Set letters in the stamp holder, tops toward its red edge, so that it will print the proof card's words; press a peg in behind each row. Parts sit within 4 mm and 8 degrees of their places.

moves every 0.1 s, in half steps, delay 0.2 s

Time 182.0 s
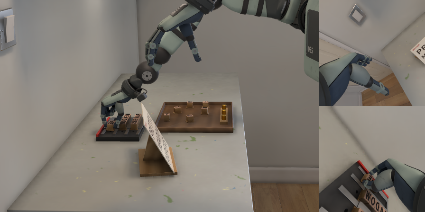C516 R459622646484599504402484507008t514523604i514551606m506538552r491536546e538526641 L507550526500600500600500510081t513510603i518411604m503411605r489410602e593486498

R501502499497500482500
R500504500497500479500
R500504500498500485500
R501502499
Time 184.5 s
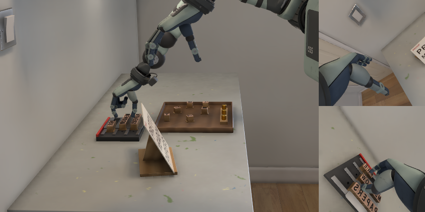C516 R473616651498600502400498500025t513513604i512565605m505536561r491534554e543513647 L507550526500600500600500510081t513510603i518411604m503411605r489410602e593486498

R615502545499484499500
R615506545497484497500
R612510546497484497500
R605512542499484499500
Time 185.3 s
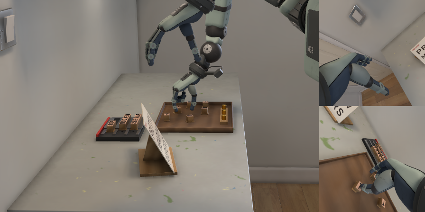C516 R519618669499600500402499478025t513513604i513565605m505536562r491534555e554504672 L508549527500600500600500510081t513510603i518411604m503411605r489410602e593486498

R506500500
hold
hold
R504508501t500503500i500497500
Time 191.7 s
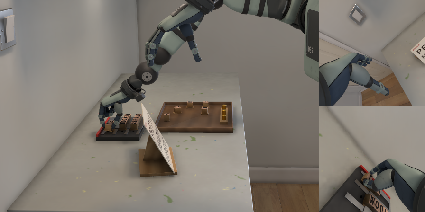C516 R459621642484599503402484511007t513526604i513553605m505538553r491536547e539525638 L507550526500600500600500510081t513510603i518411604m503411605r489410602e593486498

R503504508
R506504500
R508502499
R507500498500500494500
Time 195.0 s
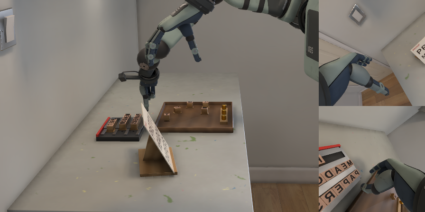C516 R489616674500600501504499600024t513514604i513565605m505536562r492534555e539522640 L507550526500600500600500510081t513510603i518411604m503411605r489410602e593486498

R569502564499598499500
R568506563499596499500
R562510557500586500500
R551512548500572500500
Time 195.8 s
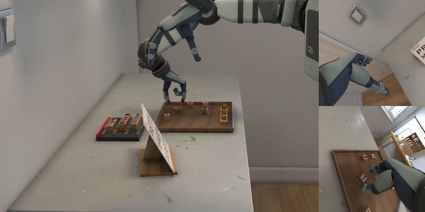C516 R512619696500600500595500531024t513514604i513565605m505536562r492534555e538539658 L507549527500600500600500510081t513510603i518411604m503411605r489410602e593486498

R504500501500502500500
hold
hold
hold
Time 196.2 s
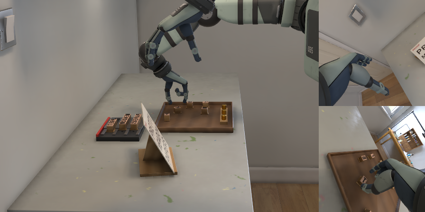C516 R513619697500600500597500526024t513514604i513565605m505536562r492534555e538540660 L507550526500600500600500510081t513510603i518411604m503411605r489410602e593486498

hold
hold
R504498496
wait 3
R505506497t500503500i500496500
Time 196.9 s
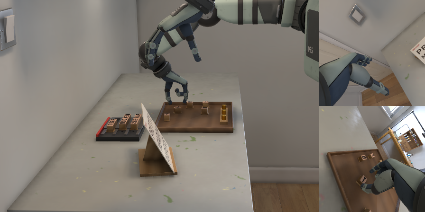C516 R513619697500600500596500526024t513514604i513565605m505536562r492534555e538540660 L507550527500600500600500510081t513510603i518411604m503411605r489410602e593486498

R505514494500502500500t500505500i500495500
R504520496i500495500
R501522499t500504500i500495500
R503518500t500503500i500495500
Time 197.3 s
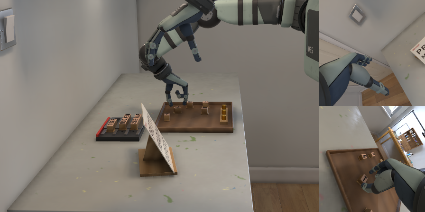C516 R514622696500600500597500525020t513517604i513561605m505536562r492534555e538541660 L508550527500600500600500510081t513510603i518411604m503411605r489410602e593486498

R506512500t500503500i500495500
R504506498t500503500i500494500
Rt499503500i500494500
Rt499503500i500494500
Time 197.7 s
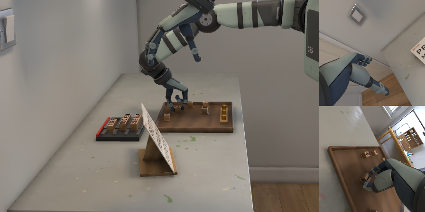C516 R514625696500600500597500525013t513520604i513556606m505536562r492534555e538545660 L507550527500600500600500510081t513510603i518411604m503411605r489410602e593486498

Rt500504500i501494500
Rt501503499i501495498
Rt501508498i501491496m500500498r500500498
Rt501514496i502486494m500500497
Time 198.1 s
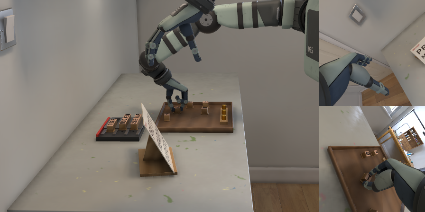C516 R513626696500600500597500525009t512522605i513551606m505536562r492534555e538545659 L508550527500600500600500510081t513510603i518411604m503411605r489410602e593486498

Rt501515496i502487495r500500497
Rm500500497
Rr500500498
R504494501m500500497r500500498
R503480500
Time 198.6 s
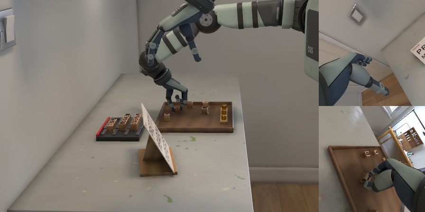C516 R513626696500600500597500526008t513522604i513550605m505536559r492534552e538545659 L507550527500600500600500510081t513510603i518411604m503411605r489410602e593486498

R504464498m500500497r500500498
R503452497500496500500
R498450493500490500500m500500498r500501498
R486466482500476500500
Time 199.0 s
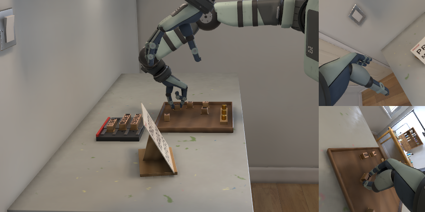C516 R513622696500600500597500526008t513522604i513550605m505537556r492534550e538542660 L507550527500600500600500510081t513510603i518411604m503411605r489410602e593486498

R474486469500458500500
R459498453500436500500t502515496i502488496m500501499r500501499
R445498441500418500500
R439498433500406500500
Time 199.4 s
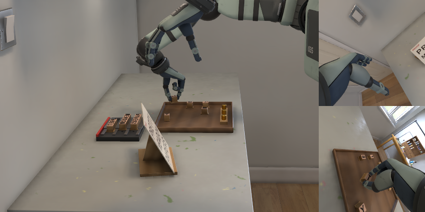C516 R510615692500600500590500543008t513522604i513550605m505537554r492535548e538534656 L508549527500600500600500510081t513510603i518411604m503411605r489410602e593486498

R436498430499402501500
R433498430499402501500
R433498430497402500500
R435498432499402499500
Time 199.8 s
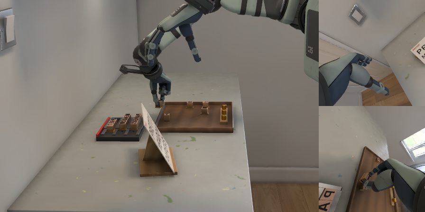C516 R496615679501600500544500590008t513523604i513551605m505538553r492535548e538527645 L507550526500600500600500510081t513510603i518411604m503411605r489410602e593486498

R435500432500402500500
R434500433499402501500
R434498433497402500500
R432500432499402501500
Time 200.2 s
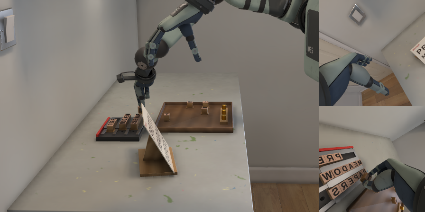C516 R481615664503600501472500596008t513523604i513551605m505538553r492535548e540521637 L507550526500600500600500510081t513510603i518411604m503411605r489410602e593486498

R435504435499404501500
R443506441499414501500
R452506452500428500500
R467504468500450500500
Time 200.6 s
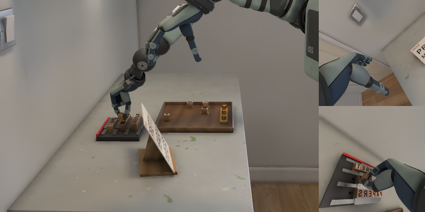C516 R465616647502600503411501546008t513523604i513551605m505538553r492535548e540521637 L508550526500600500600500510081t513510603i518411604m503411605r489410602e593486498

R482504484497472500500
R493502493497486500500
R499500499
R500498500500498500500
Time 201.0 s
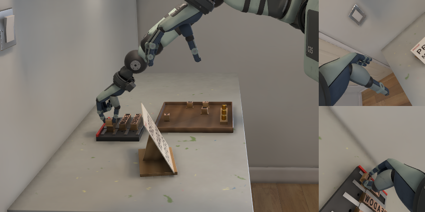C516 R458617641502600503401501516008t513523604i513551605m505538553r492535548e539524638 L507550526500600500600500510081t513510603i518411604m503411605r489410602e593486498

hold
hold
hold
hold
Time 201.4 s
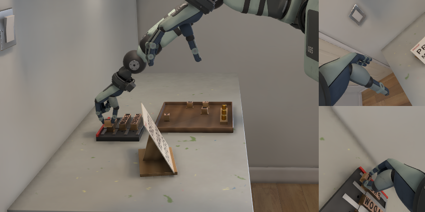C516 R458617640502600503401502513008t513523604i513551605m505538553r492535548e539525638 L507550526500600500600500510081t513510603i518411604m503411605r489410602e593486498

hold
R503498503
R502498504
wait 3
R504502501499500510500
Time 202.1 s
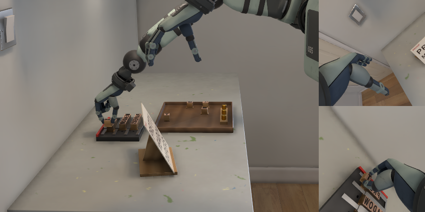C516 R457617641502600503401502513008t513523604i513551605m505538553r492535548e539525639 L507550526500600500600500510081t513510603i518411604m503411605r489410602e593486498

R506508505501500520500
R506514505501500523500
R504518504501500520500
R505514510
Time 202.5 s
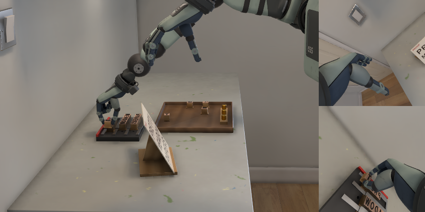C516 R458619642491600504401490513008t513523604i513551605m505538553r492535548e539525639 L508550526500600500600500510081t513510603i518411604m503411605r489410602e593486498

R504508517
R504504525
R506502529e496508510
R506502521e497508503
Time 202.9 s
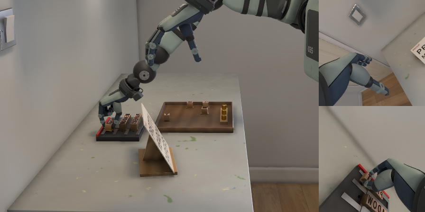C516 R458621644487599504402486513008t513523604i513551605m505538553r492535548e538526639 L507550526500600500600500510081t513510603i518411604m503411605r489410602e593486498

R505504507
R506504500
R508502499
R507500498500500494500
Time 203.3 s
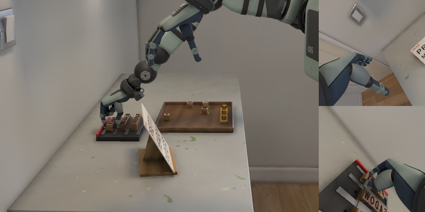C516 R459622647487599504402486513008t513523604i513551605m505538553r492535548e538526641 L508550526500600500600500510081t513510603i518411604m503411605r489410602e593486498

R504500498499500489500
R501502499497500482500
R500504500496500480500
R499502501498500487500t501512496i503485495m500500499r500501499
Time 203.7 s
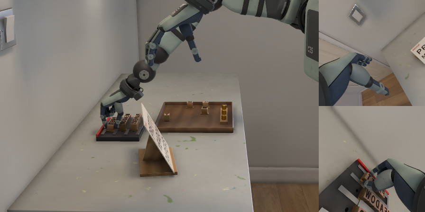C516 R459623647492600504401492513008t513524604i513552606m505538553r492535548e538526640 L507550526500600500600500510081t513510603i518411604m503411605r489410602e593486498

R500500500
R500500500
hold
hold
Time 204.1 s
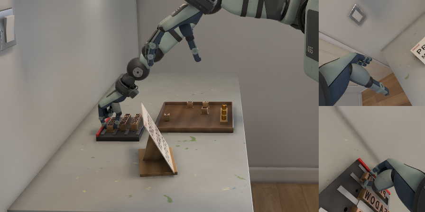C516 R458624647500600502401499513008t513524604i514551606m506538552r491536547e538529641 L508550526500600500600500510081t513510603i518411604m503411605r489410602e593486498

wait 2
R503498500t501510498i501490497
R503496500t500503499i500496499
Rt500499500i500501500
hold
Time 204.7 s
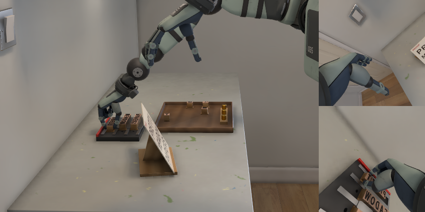C516 R458623647500600502401499513009t513523604i514551606m506538552r491536547e538529641 L507550526500600500600500510081t513510603i518411604m503411605r489410602e593486498

R503496500t500499500
R503494500t500499500i500501500
R501486501t500497500i500503500
R503476503t500494500i500509499m500499503r500499502
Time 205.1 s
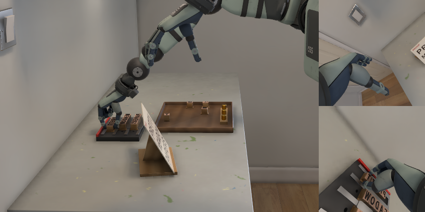C516 R459623647500600502401500513011t513522604i514553606m506538552r491536547e538528641 L507550526500600500600500510081t513510603i518411604m503411605r489410602e593486498

R507466504500504500500t500491500i499511499m500499505r500498505
R516464509500512500500r500498506
R541474526500536500500t500496500i499505500m500500505r500498505
R569488545499564499500t500500501m500500505r500499504
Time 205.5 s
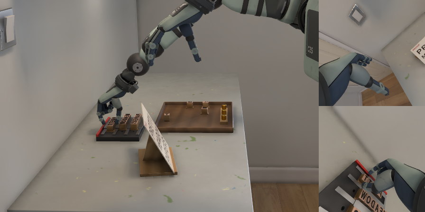C516 R459618647500600502401499515022t513515604i514562605m506537556r492535550e539522641 L507550526500600500600500510081t513510603i518411604m503411605r489410602e593486498

R586496557499580499500t500501500
R596498564500588500500t500501500m500500503
R599502566500592500500
R599506566500594500500
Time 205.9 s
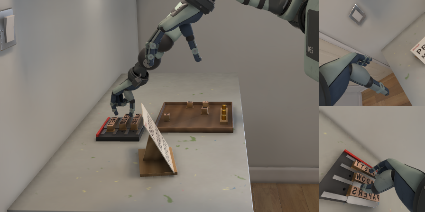C516 R472616655501600501415500552025t513513605i513565605m506536561r492533554e542515640 L508550526500600500600500510081t513510603i518411604m503411605r489410602e593486498

R599510566500594500500
R594512562501590499500r500500501
R574512549501568499500
R549510532500544500500
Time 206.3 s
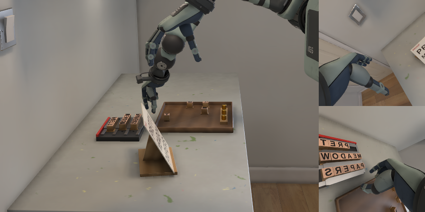C516 R495617670500600500475500597025t513514604i513565605m506536562r492533555e542514643 L507550526500600500600500510081t513510603i518411604m503411605r489410602e593486498

R525504517500524500500
R513502506501512499500
R506500502
R503500500500500500500
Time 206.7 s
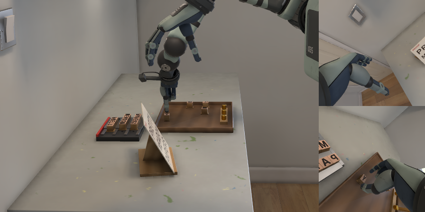C516 R504619676500600500503500600025t513514604i513565605m506536562r492533556e542515646 L507550527500600500600500510081t513510603i518411604m503411605r489410602e593486498

R501498501
hold
hold
hold
R500508503t500503500i500497500
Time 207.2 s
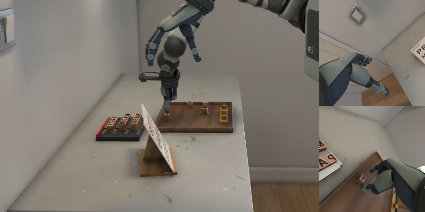C516 R504619677500600500505500600025t513514604i513565605m506536562r492533556e542515646 L508550526500600500600500510081t513510603i518411604m503411605r489410602e593486498

R499518504t500505500i500495500
R499524504
R501526501t500504500i500496500
R503520500t500504500i500496500
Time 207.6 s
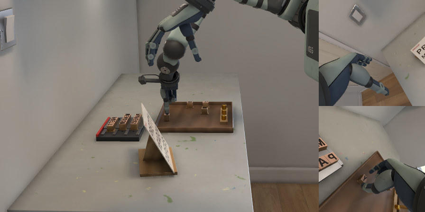C516 R504622677500600500505500600019t513518604i513561605m506536562r492533556e541518646 L507550526500600500600500510081t513510603i518411604m503411605r489410602e593486498

R501512499i500496500
Rt500504500i500496500
Rt500504500i500496500
R501498501t500504500i500496500
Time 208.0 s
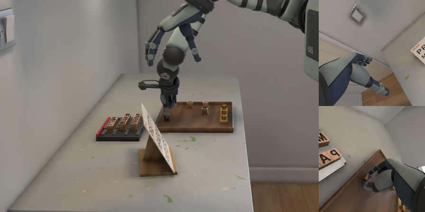C516 R504626677500600500505500600013t513521604i513557605m506536562r492533556e540521646 L507550526500600500600500510081t513510603i518411604m503411605r489410602e593486498

Rt500504500i500496500
Rt500499500i500499500
Rt500505499i500495499m500500499r500500499
Rt500510497i501490497m500500497r500500498
Rt501514495i502487495r500500497
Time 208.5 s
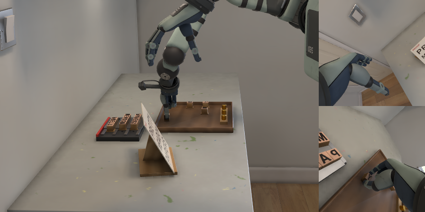C516 R504625677500600500505500600009t513524605i513554606m506536562r492533556e540521646 L508550526500600500600500510081t513510603i518411604m503411605r489410602e593486498

Rt501513496m500500497
Rt501514496i502486496m500500497r500500498
R503496500i502487496r500500498
R503482500m500500497r500500498
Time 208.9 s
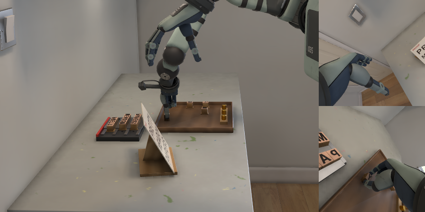C516 R504625677500600500505500600007t513525604i513552605m506537559r492533553e540521646 L507550526500600500600500510081t513510603i518411604m503411605r489410602e593486498

R501464501r500500498
R497452497500496500500
R488448489500486500500t502514496i502486495m500500498r500500498
R464466465500462500500
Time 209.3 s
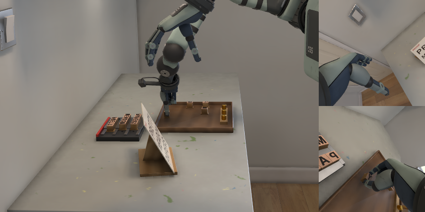C516 R504622677500600500505500600007t512525604i513553605m506537556r492533551e541518646 L507550526500600500600500510081t513510603i518411604m503411605r489410602e593486498

R437486444500438503500
R416496429500420503500m500501498r500501499
R409498422500410503500
R407500421499406504500
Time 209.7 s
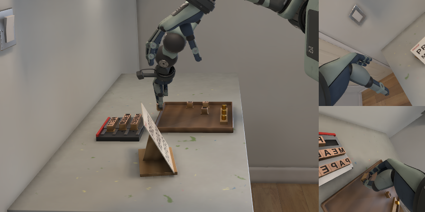C516 R496615670500600500478500598007t513525604i513552605m506537554r492533549e543512642 L508549526500600500600500510081t513510603i518411604m503411605r489410602e593486498

R407502421497406503500
R407504421497408503500r500501499
R411504426497412503500
R431504445497432503500
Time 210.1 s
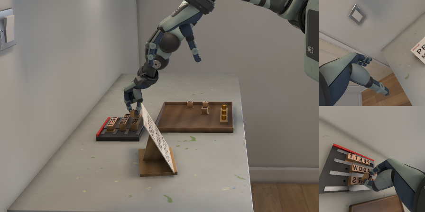C516 R475615653499600499421499562007t513525604i513552605m506538553r492534548e542514638 L508550526500600500600500510081t513510603i518411604m503411605r489410602e593486498

R457502464497456503500
R479500481497476503500
R493498493499490501500
hold
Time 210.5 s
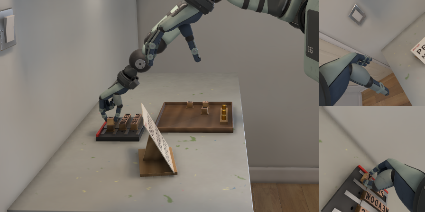C516 R459616641498600498401499516007t513525604i513552605m506538553r492535547e540521640 L507550526500600500600500510081t513510603i518411604m503411605r489410602e593486498

hold
hold
R503508503505500507500
R503516505511502515500
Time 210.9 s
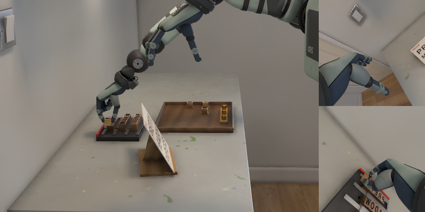C516 R458616640498600497401498511007t513525604i513552605m506538553r492535547e539522641 L508550526500600500600500510081t513510603i518411604m503411605r489410602e593486498

R504520504508502518500
R504520504504500517500
R505516510501500511500
R504508517
